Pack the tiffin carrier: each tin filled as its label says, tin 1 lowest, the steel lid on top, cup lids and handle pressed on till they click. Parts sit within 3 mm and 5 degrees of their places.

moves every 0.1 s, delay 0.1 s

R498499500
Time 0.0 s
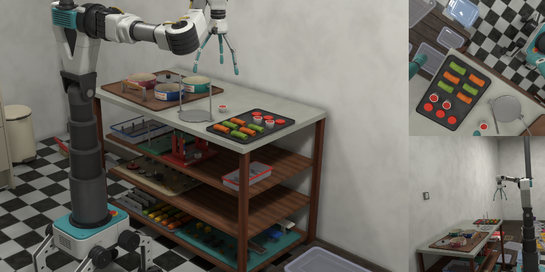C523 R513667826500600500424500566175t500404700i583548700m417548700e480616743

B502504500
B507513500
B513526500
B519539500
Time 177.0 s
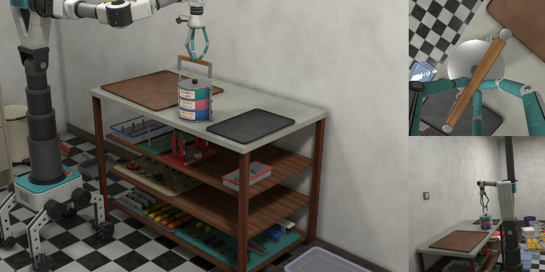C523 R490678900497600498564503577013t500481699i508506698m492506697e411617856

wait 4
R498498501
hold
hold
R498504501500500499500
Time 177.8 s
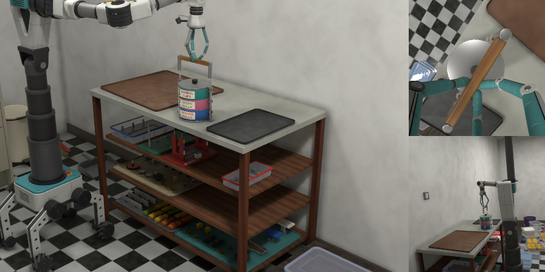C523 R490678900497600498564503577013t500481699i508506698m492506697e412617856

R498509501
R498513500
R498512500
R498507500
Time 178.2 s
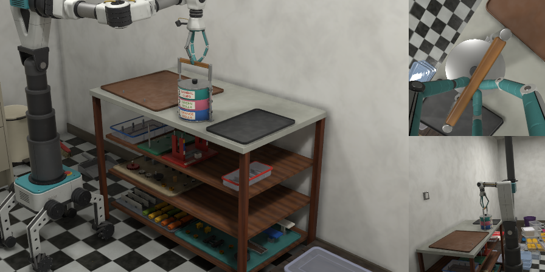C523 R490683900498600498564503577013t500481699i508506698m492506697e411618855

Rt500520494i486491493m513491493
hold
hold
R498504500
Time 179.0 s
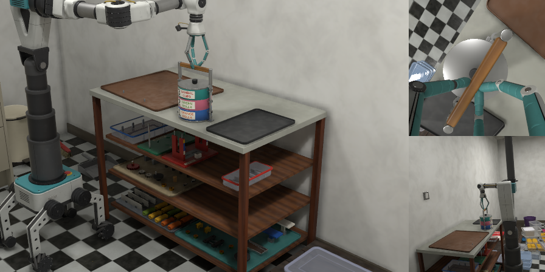C523 R490688900498600498564503577012t500482699i505508697m495508696e411618855

Rt500499500i501500500m499500500
Rt500499500i501501500m499501500
R498499500t500499500i502501500m498501500
Rt500499500i502501500m498501500
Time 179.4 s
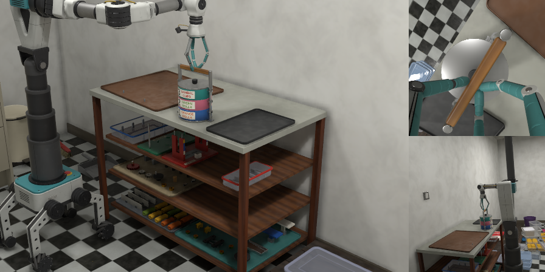C523 R490689900498600498564503577016t500479700i506509697m493509697e411618855

Rt500495500i507503501m493503501
Rt500494500i511503502m490503502
Rt500496500i511503502m490502502
Rt500501500i508501502m493501502
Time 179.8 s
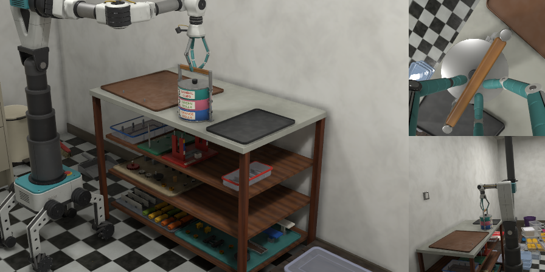C523 R490689900498600498564503577032t500474700i516512699m484512698e411618855

Rm496501501
Ri502500500
Rm498500500
Ri501500500
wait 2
R498493500
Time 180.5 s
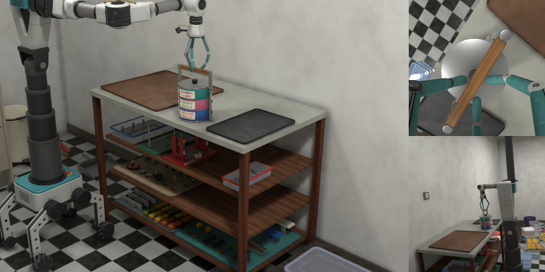C523 R490689900498600498564503577036t500476700i521512700m479512699e411618855

R498489500
R499486500
R498487500t500504500i497498500m502499500
R496491498t500509500i493496500m507496500
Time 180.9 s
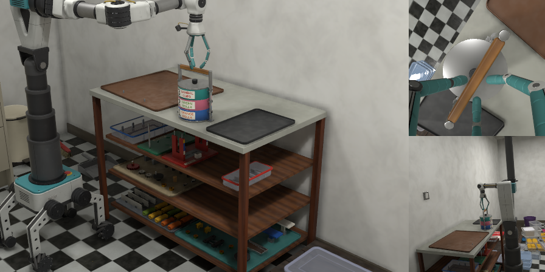C523 R490686900498600498564503577035t500477700i520512700m479512699e411618855

R494495496t500513500i489494500m510494500
R495497496t500511500i490494500m510494500
R496498497t500506500i495497500m504498500
R498502499i497498500m504498500
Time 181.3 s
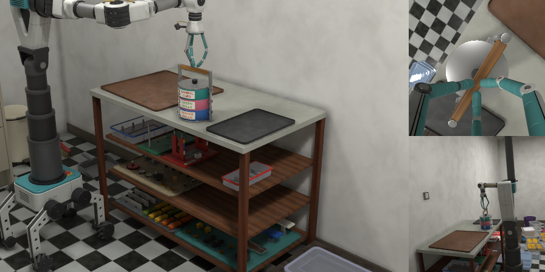C523 R489685899498600498564503577009t500490700i509505700m490506699e410617853

R498507500t500507497i492496497m507496497
R498510500t500501500i499499500m502499500
R498512499t500499500
R499511498500500500500
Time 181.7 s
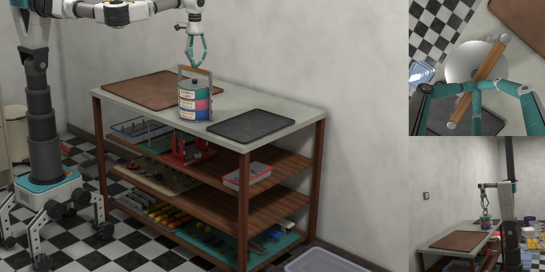C523 R489686900499600498564502577001t500494698i506503698m494504698e410617853

Rt500496502m498501502
R499510498t500496502i503502502
Rt500501500i497499500m503499500
Rt500507497i489494496m511494496
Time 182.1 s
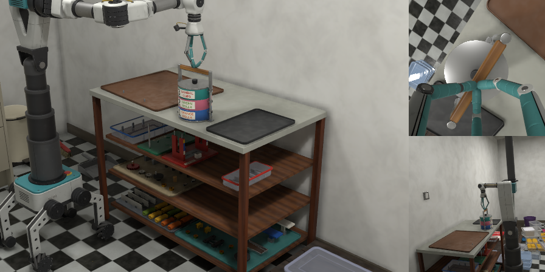C523 R489686900499600499564501577001t500494698i506503698m494504698e410617853

R499509498t500510496i486492494m514492494
R499502498t500505498i491495497m508495497
R499492498t500498500i500500501m499500500
R496476495t500487502i511506502m489506502
R491459491t500482502i516509502m484509502
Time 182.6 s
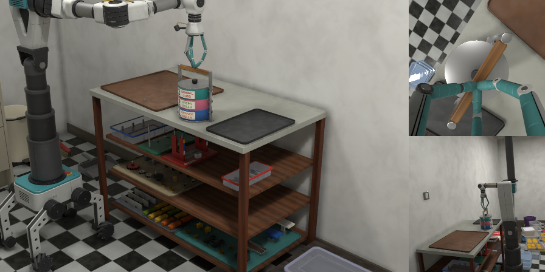C523 R489685899498600498564502577000t500493698i506503698m494503698e410617853

R483450485t500479502i519511501m481511502
R478453481t500481501i517510501m483510501
R479464481t500482500i516509500m484509500
R484476485t500483500i516509500m484509500
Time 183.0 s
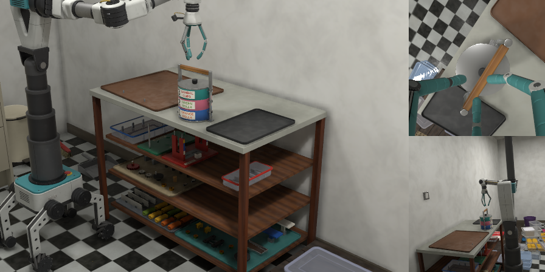C523 R484671894499600498564502577051t500468700i527515700m473516700e405615848

R490486491t500483500i516509500m484509500
Rt500483500i516509500m484509500
Rt500485500i514508500m487508500
hold
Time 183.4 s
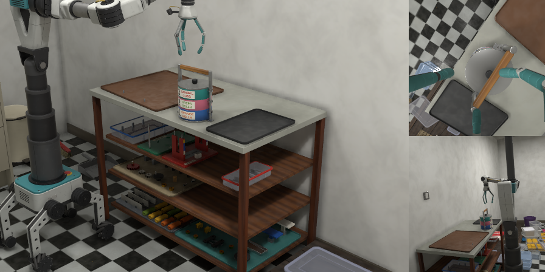C523 R481666891499600498564502577096t500445700i547527700m453527700e404615847

hold
hold
hold
hold
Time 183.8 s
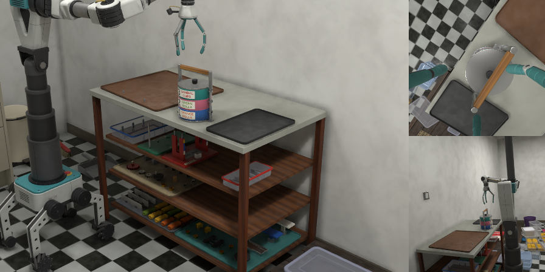C523 R481666891499600498564502577109t500439700i553530700m448530700e404615847

hold
hold
hold
hold
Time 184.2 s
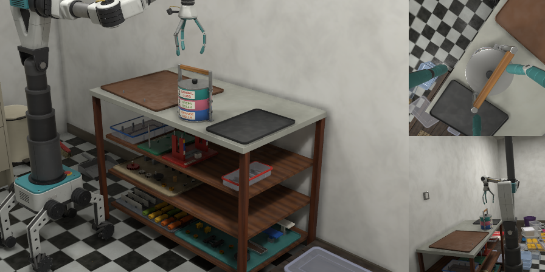C523 R481666891499600498564502577109t500439700i553530700m448530700e404615847

hold
hold
hold
hold
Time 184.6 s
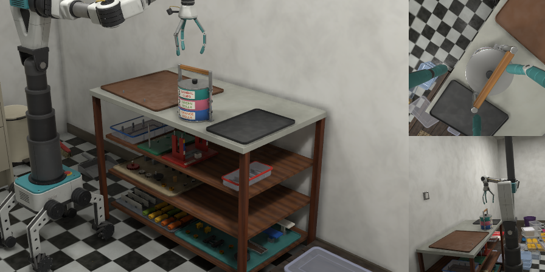C523 R481666891499600498564502577109t500439700i553530700m448530700e404615847

done
